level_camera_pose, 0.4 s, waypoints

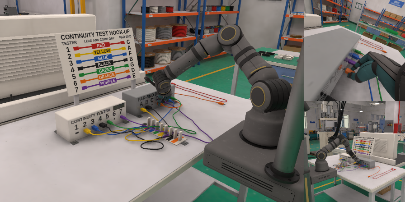R 61 487 1197, -31 90 31, 72 1 70, 0, tips 12 30 104, 13 48 105, 6 38 53. Base. Camera 525, 1 37 93, 100 -3 0
R515622549469590531572501570000t500500500i500500500m500500500 B500500500

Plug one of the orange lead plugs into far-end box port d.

R513622550469590531572501569000t505526488i506474486
